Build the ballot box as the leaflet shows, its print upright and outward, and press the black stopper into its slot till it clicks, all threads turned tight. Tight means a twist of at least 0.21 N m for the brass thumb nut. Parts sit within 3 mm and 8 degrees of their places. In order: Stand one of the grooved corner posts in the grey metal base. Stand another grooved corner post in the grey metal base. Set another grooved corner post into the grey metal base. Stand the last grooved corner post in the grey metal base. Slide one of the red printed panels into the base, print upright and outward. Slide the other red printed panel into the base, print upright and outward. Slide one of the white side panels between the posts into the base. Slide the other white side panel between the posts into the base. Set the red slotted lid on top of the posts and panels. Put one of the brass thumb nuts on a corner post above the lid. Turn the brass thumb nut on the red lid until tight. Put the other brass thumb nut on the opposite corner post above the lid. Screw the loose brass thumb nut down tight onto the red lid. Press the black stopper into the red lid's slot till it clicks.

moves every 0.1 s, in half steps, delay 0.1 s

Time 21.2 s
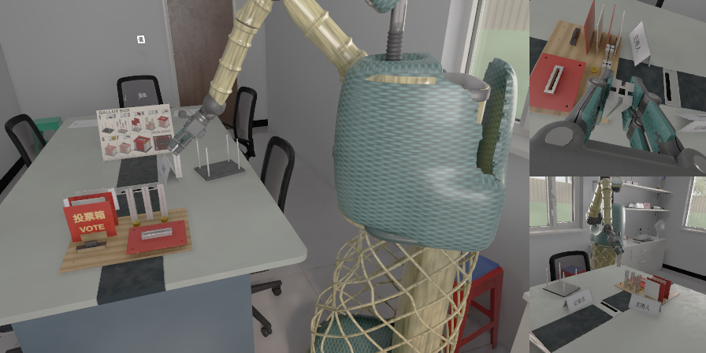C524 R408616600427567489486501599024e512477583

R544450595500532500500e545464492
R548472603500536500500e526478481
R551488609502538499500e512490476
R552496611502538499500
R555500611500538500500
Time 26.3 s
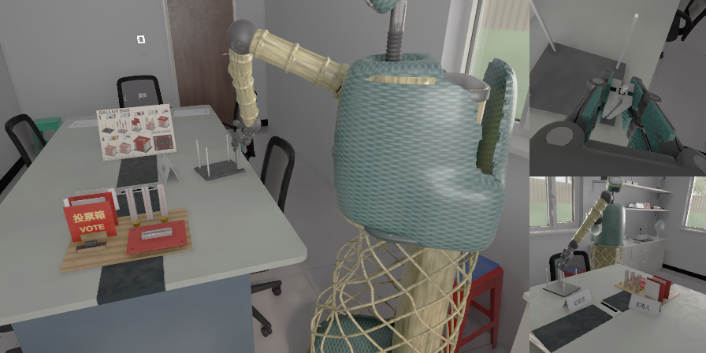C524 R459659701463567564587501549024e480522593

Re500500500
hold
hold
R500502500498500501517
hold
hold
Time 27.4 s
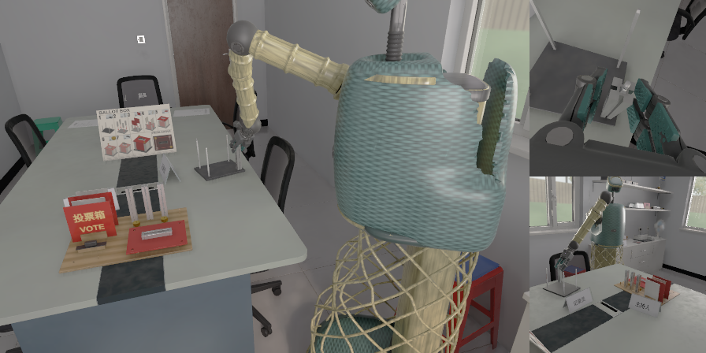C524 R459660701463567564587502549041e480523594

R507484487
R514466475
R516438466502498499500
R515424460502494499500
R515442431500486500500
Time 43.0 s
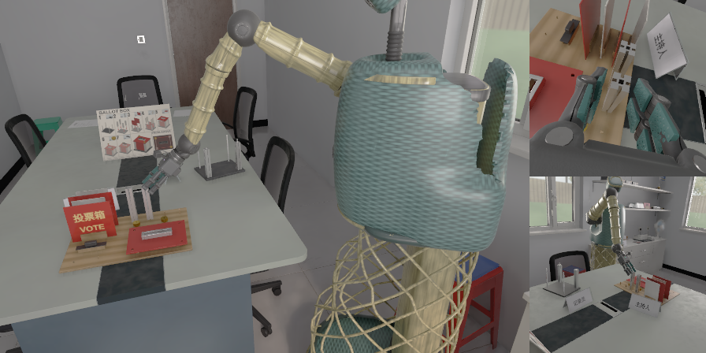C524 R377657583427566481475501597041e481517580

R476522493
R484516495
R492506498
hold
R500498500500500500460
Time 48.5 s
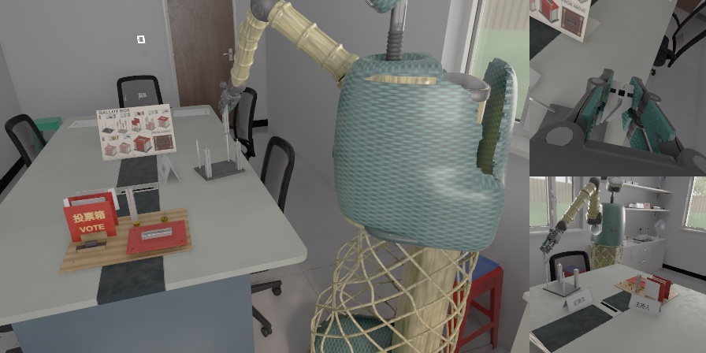C524 R444617730462565565587501549023e501497611

R500514500e488514499
R502512499e491510500
R502510499e494508501
R499508498e494508501
R499508498e496508500
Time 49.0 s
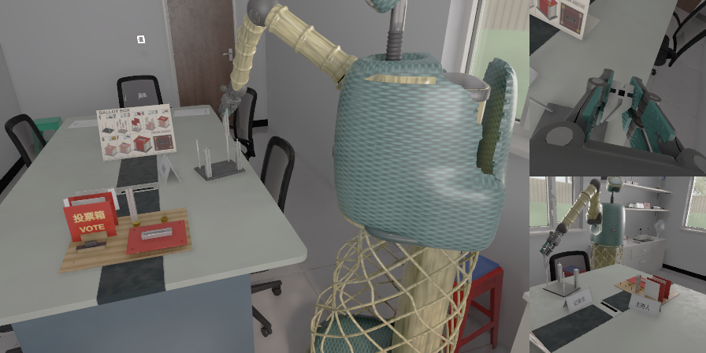C524 R443621730462565566587501549023e498500611

Re498506501
hold
R501498497
hold
R501502497
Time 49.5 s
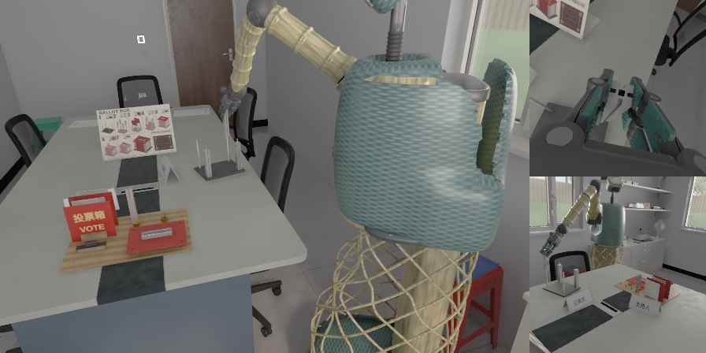C524 R443623730462565566587501549023e497502610

R500514500
R500530500
R499546498
R499556498e473542505
R499560498e472546506
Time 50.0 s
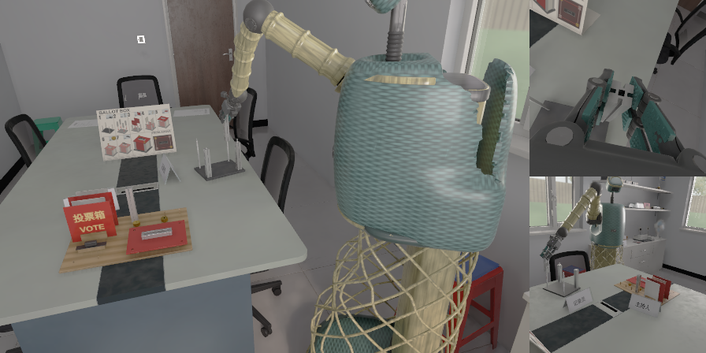C524 R443630730462565566587501549023e494506611

R501560497e473546505
R501560497
R499558498
R499558498
R499556498
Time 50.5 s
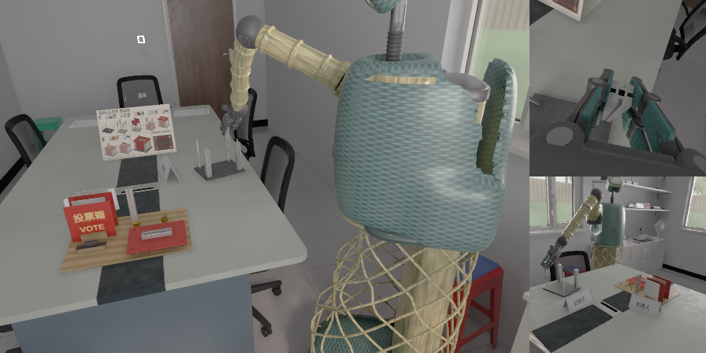C524 R443648730462565566587501549023e485522613

R499550498
R499538498
R501528497
R499518498
R499508498
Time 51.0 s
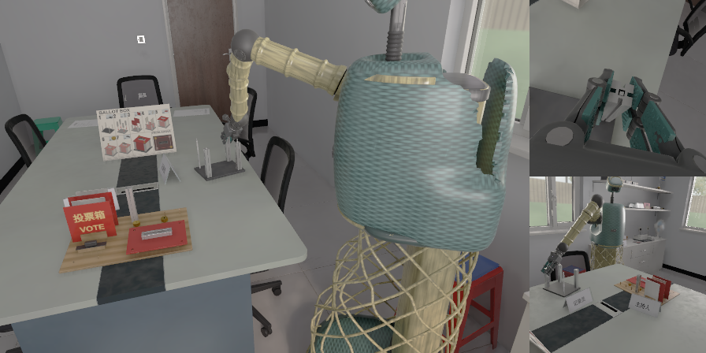C524 R443658730462565566587501549023e481531613

R499500498
hold
hold
R499500498498500501517
hold
R502498499
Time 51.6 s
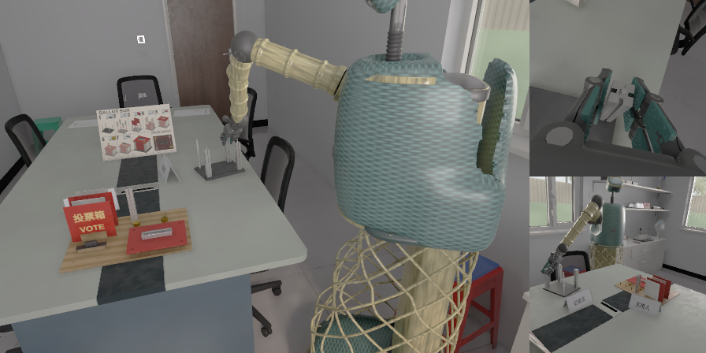C524 R443659730462565565587501549037e481532613

hold
hold
hold
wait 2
R501500502
hold
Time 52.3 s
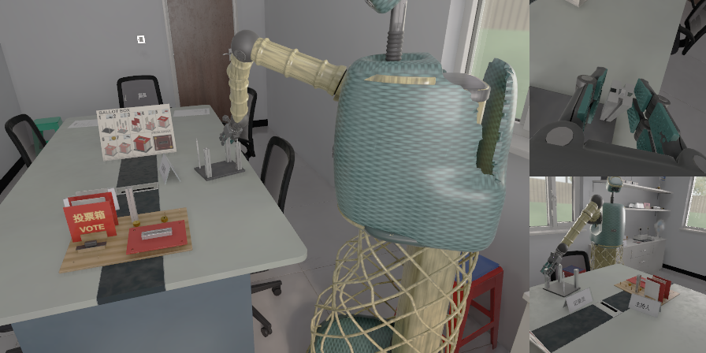C524 R443659730462565565587502549041e481532613

hold
hold
R508484485e503482489
R514466472e508462477
R514438467e517440473
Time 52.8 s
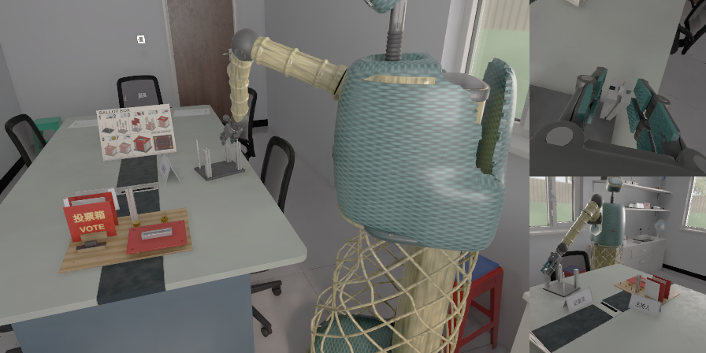C524 R444658728462565565587502549041e482530613

R512424462499496498500e526424472
R507440433498488496500e527422465
R506468400495480496500e524432456
R500488380495476496500e519446451
R494496374495474496500e518454452
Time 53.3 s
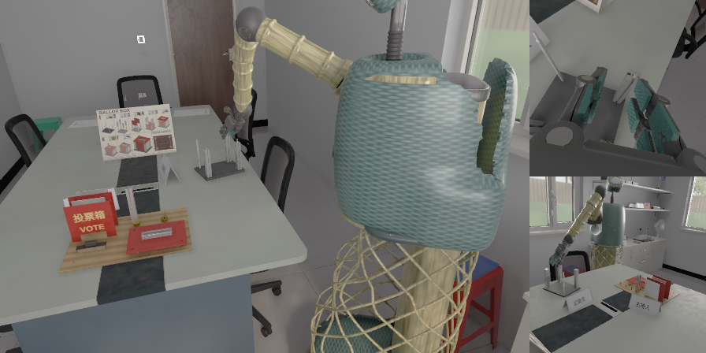C524 R446644710457567560581501558041e487513603

R487500373493474495500
R481502374493474495500
R473500376494472494500e514466458
R466500377494470494500
R461500380494470494500
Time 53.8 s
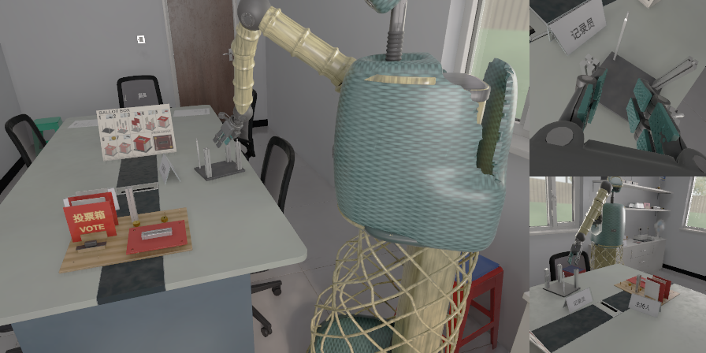C524 R441644677447572545565500576041e490502589

R456500383494470494500e516474471
R447500383494470492500e519474481
R442500386494470492500e518478486
R437500391496470493500e514482492
R432500393496472493500e512484505
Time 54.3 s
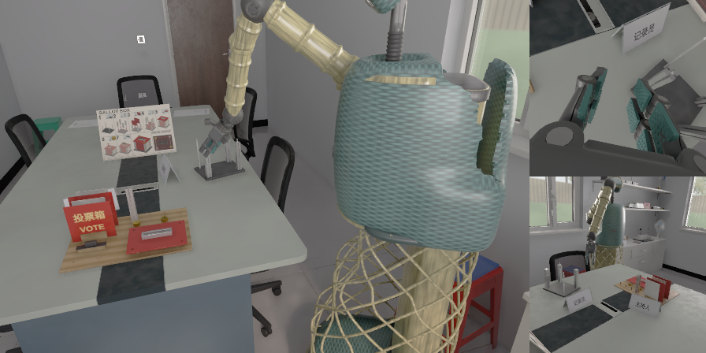C524 R428644646442577527543500590041e494496580

R427498396496472493500
R423498398496470493500
R421500402496470493500
R418500405496470493500
R415498409498472492500
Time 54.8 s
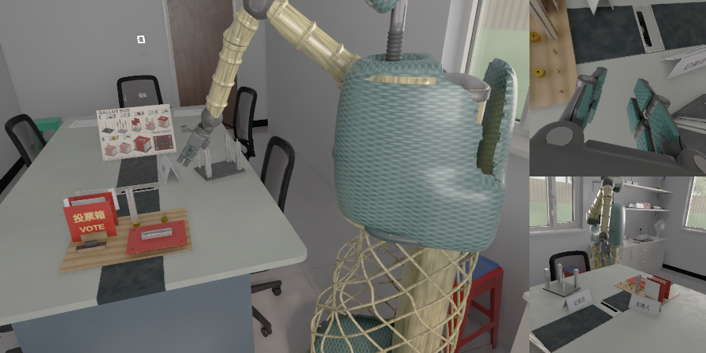C524 R407644619443581510518500598041e496494582

R412498411499472494500
R409498410499472494500
R410500412499472494500e487564625
R410498416499472494500e480582612
R412500420499474494500e472594588
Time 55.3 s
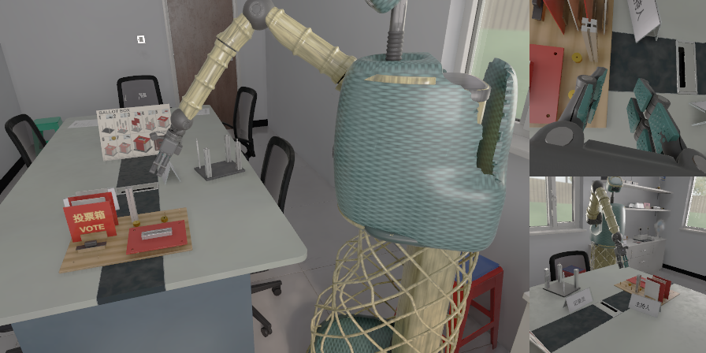C524 R381643594449586495490499600041e493508612

R421510429497476495500e467596556
R434522440498480496500e465588528
R453532459499488498500e469572510
R470532478500494500500e477550499
R486520491
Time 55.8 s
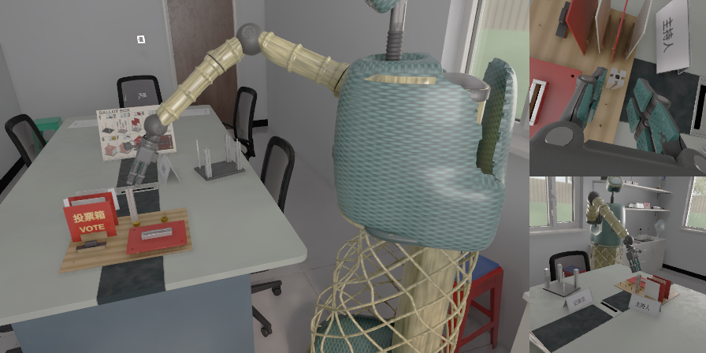C524 R366648581454588489476500597041e486526619

R496508497
hold
hold
R494516497
R486532494
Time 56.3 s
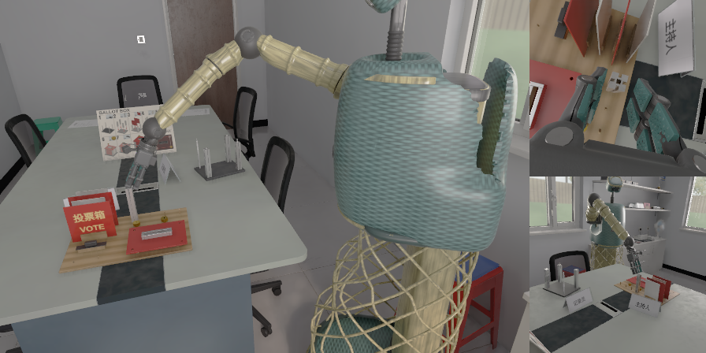C524 R365650580453587488476500597041e484529618

R482542492
R481538494
R484532495
R489524497
R494512497
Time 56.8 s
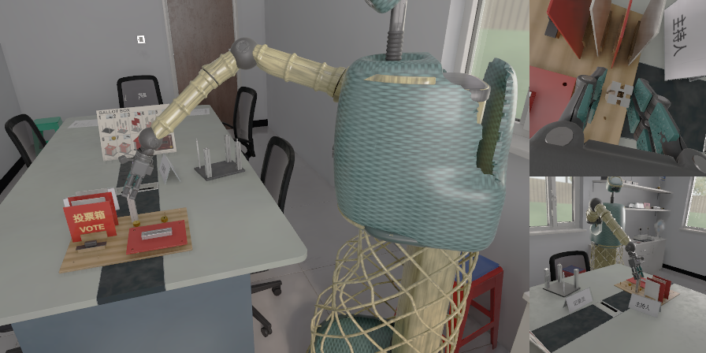C524 R360660579453588488476500597041e479539616

R497504499
hold
hold
R502498499500500500460
hold
hold
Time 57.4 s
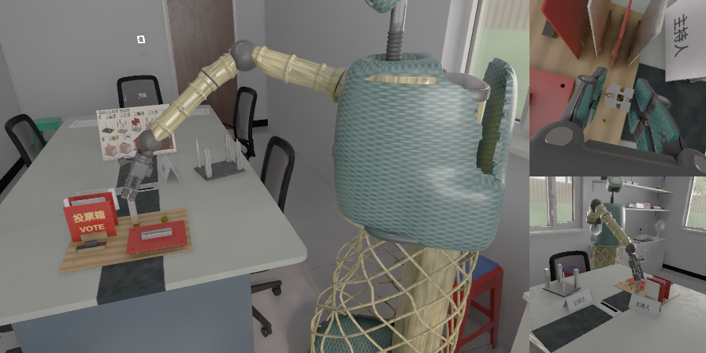C524 R360661579453588488476500597037e479540615

R499500498
hold
hold
hold
R500482500
R500460500
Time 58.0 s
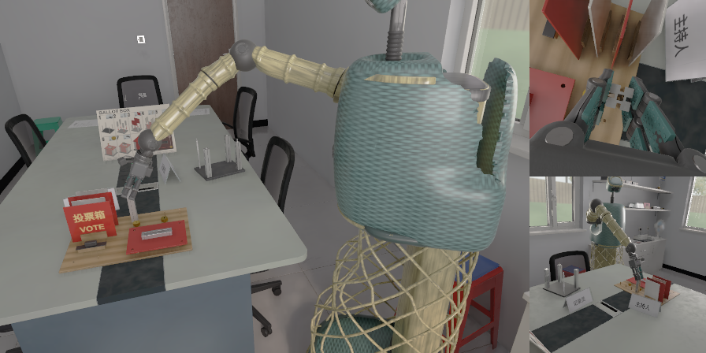C524 R360661579453588488476500597024e479540615

R502434499
R502420499
R501402502
R503394505500502500500
R507388517500504500500
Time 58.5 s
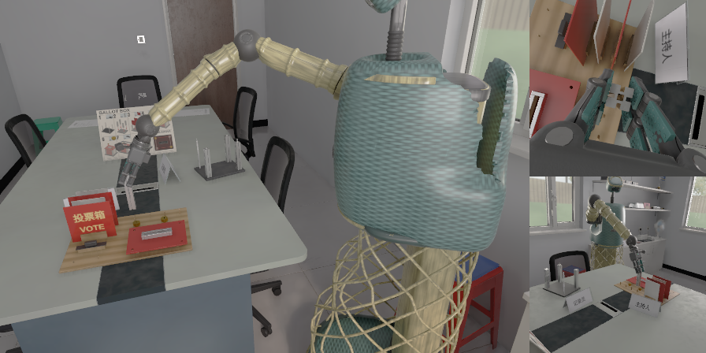C524 R360644579453587488476500597024e483530618

R511390528500508500500
R517398550500514500500
R522412567499520498500
R528432587499524498500
R535452599500528500500
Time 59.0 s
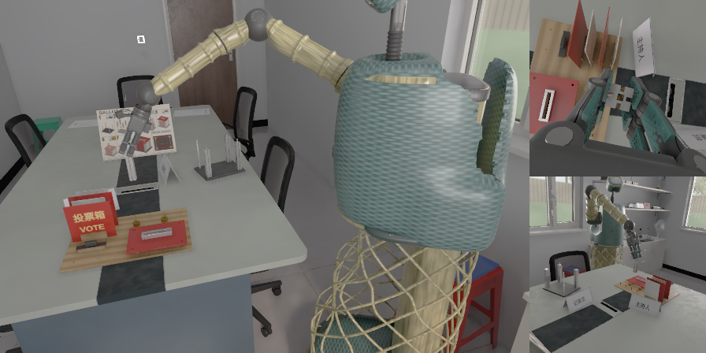C524 R364616589452587493486500599024e495512622

R538472609500532500500
R538486614500534500500
R540496617502534499500
R541498616502534499500
R540498614500534500500
